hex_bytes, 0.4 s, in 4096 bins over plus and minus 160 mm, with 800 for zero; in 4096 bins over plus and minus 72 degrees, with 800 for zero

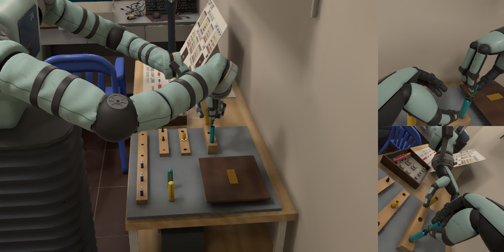R 63 536 1030, 0 100 9, 9 -9 99, 2, tips 13 31 104, 20 47 105, 5 44 105. L 59 560 1086, 7 58 -81, -100 0 -9, 35, tips 13 -16 105, 20 -63 106, 6 -64 105. Base. Camera 661, 0 48 88, 100 0 0

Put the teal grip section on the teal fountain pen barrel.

7F780B8158097D3750FFF80080080080080080080080080080480C887800800800A587FF7A480080084D800800840801800800800
